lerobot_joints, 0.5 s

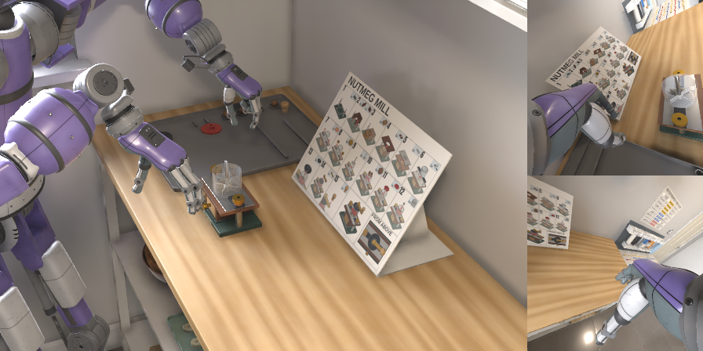R joints 89 50 -61 124 -122 95 -116, 457 -154 316, 0 0 -100, 100 0 0, 96, tips 15 -12 123, 21 106 124, 4 106 125, -13 107 122. L joints 77 98 -87 122 57 -35 39, 374 394 160, 3 -1 -100, -100 5 -3, 19, tips 15 -23 124, 15 -71 125, 7 -44 74, -10 -40 66. Torso joints 517. Base. Camera 1050 -1220 1120, -31 79 -54, 93 36 0
{"right_j1.pos": 88.8, "right_j2.pos": 50.4, "right_j3.pos": -61.1, "right_j4.pos": 123.8, "right_j5.pos": -122.5, "right_j6.pos": 95.4, "right_j7.pos": -116.5, "right_grip.pos": 100, "right_thumb_x.pos": 14.9, "right_thumb_y.pos": -12.0, "right_thumb_z.pos": 123.1, "right_index_x.pos": 21.1, "right_index_y.pos": 105.7, "right_index_z.pos": 124.2, "right_middle_x.pos": 4.0, "right_middle_y.pos": 106.3, "right_middle_z.pos": 125.3, "right_ring_x.pos": -12.5, "right_ring_y.pos": 106.7, "right_ring_z.pos": 121.6, "left_j1.pos": 77.0, "left_j2.pos": 98.2, "left_j3.pos": -86.9, "left_j4.pos": 122.0, "left_j5.pos": 56.6, "left_j6.pos": -34.7, "left_j7.pos": 38.7, "left_grip.pos": 20, "left_thumb_x.pos": 14.8, "left_thumb_y.pos": -23.0, "left_thumb_z.pos": 124.5, "left_index_x.pos": 15.3, "left_index_y.pos": -70.5, "left_index_z.pos": 125.3, "left_middle_x.pos": 6.6, "left_middle_y.pos": -43.9, "left_middle_z.pos": 73.9, "left_ring_x.pos": -9.9, "left_ring_y.pos": -40.4, "left_ring_z.pos": 65.7, "t1.pos": 516.7, "forward.pos": 0.0, "left.pos": 0.0, "turn_left.pos": 0.0}

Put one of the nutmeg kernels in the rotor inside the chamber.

{"right_j1.pos": 88.8, "right_j2.pos": 50.3, "right_j3.pos": -61.1, "right_j4.pos": 123.7, "right_j5.pos": -122.5, "right_j6.pos": 95.4, "right_j7.pos": -116.5, "right_grip.pos": 100, "right_thumb_x.pos": 14.9, "right_thumb_y.pos": -12.0, "right_thumb_z.pos": 123.1, "right_index_x.pos": 21.1, "right_index_y.pos": 105.6, "right_index_z.pos": 124.3, "right_middle_x.pos": 3.9, "right_middle_y.pos": 106.3, "right_middle_z.pos": 125.3, "right_ring_x.pos": -12.6, "right_ring_y.pos": 106.7, "right_ring_z.pos": 121.6, "left_j1.pos": 77.0, "left_j2.pos": 99.8, "left_j3.pos": -91.4, "left_j4.pos": 122.1, "left_j5.pos": 36.2, "left_j6.pos": -52.0, "left_j7.pos": 82.7, "left_grip.pos": 20, "left_thumb_x.pos": 15.0, "left_thumb_y.pos": -23.2, "left_thumb_z.pos": 124.5, "left_index_x.pos": 15.2, "left_index_y.pos": -70.6, "left_index_z.pos": 125.3, "left_middle_x.pos": 6.5, "left_middle_y.pos": -43.3, "left_middle_z.pos": 73.7, "left_ring_x.pos": -9.9, "left_ring_y.pos": -41.0, "left_ring_z.pos": 65.1, "t1.pos": 516.8, "forward.pos": 0.0, "left.pos": -0.1, "turn_left.pos": 0.0}
